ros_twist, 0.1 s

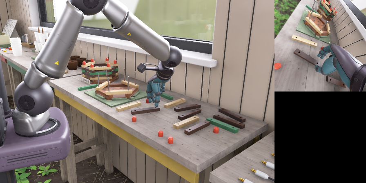R 514 79 42, 0 0 -100, 5 100 0, 33, tips 15 23 124, 24 71 126, 7 71 125, -10 40 66, -22 39 60. Base. Camera 91 -819 422, 34 88 -32, 93 -36 -1

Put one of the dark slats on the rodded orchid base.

twist: {linear: {x: -0.003, y: -0.001, z: -0.075}, angular: {x: 0.00, y: 0.00, z: 0.00}}
gripper: {position: 0.033}
thumb: {thumb_x: 0.000, thumb_y: 0.000, thumb_z: 0.000}
index: {index_x: 0.000, index_y: 0.000, index_z: 0.000}
middle: {middle_x: 0.000, middle_y: 0.000, middle_z: 0.000}
ring: {ring_x: 0.000, ring_y: 0.000, ring_z: 0.000}
little: {little_x: 0.000, little_y: 0.000, little_z: 0.000}
cmd_vel: {linear: {x: 0.000, y: 0.000}, angular: {z: 0.00}}
